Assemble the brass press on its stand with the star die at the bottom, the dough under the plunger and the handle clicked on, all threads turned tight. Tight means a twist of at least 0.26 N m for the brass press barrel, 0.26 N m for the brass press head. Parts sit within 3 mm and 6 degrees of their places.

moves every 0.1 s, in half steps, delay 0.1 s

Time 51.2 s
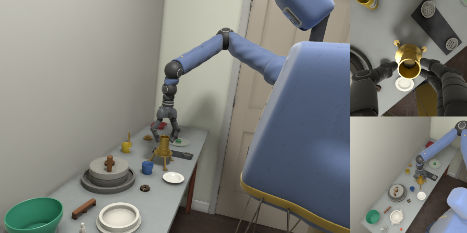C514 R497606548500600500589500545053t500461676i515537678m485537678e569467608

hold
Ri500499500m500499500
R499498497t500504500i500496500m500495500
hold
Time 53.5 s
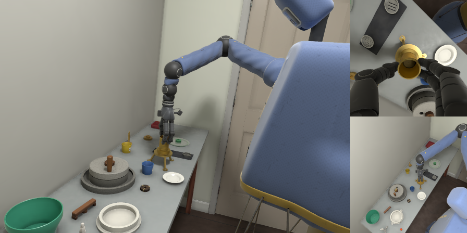C514 R496606549500600500517500401041t500467676i515531678m485531678e572478613

R504496495501598498500
R504496495500598500500e504518506
R504496495500596500500
R505496493501596498500e500518504
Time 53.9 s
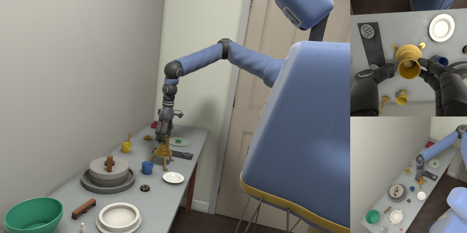C514 R497606549500600500455500411041t500467676i515531678m485531678e573480614

R505496493501596498500e502516505
R505496493500598500500e506516507
R503496493500594500500e503508503
R503496493501580498500e496482494
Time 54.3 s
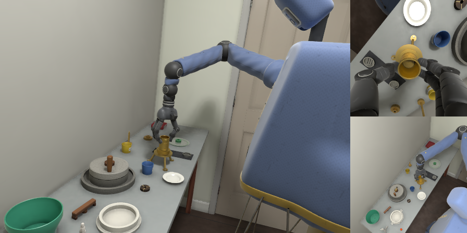C514 R497606549499600500405499469041t500467676i515531678m485531677e573483615

R503496493501560498500e495478491
R503496493500532500500
hold
hold
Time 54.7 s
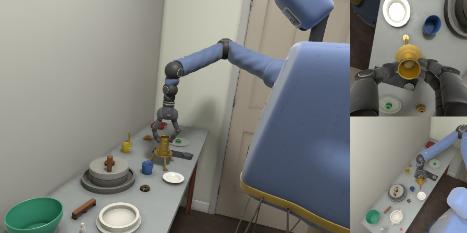C514 R497606549499600500400499498041t500467676i515531678m485531678e573481614

Rt500529490i500477493m500477493
Rt500514496i500489497m500489497
Rt500499500i500500501m500500501
R500496494501496498500t500498500i500501500m500501500
R500496494501490498500t500497500i500502500m500502500
R502498494500474500500t500497499i500503499m500503499
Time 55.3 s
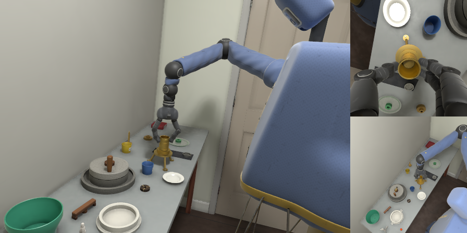C514 R497606549500600500400500495047t500464676i515534678m485534678e572480614

R502498496500454500500t500498500
R501498498500430500500t500499500i500502500e499490497
R499496497500412500500
R499496497500404500500i500501500m500501500e500484496
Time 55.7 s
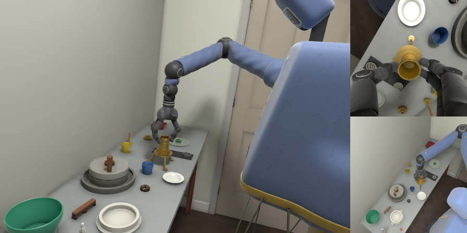C514 R497606549500600500414500450051t500463676i515536678m485536677e572478613

R501498498500404500500t500499500i500501500
R500496500500404500500t500499501e500486496
R500498500500402500500
R499498497500402500500e498486495
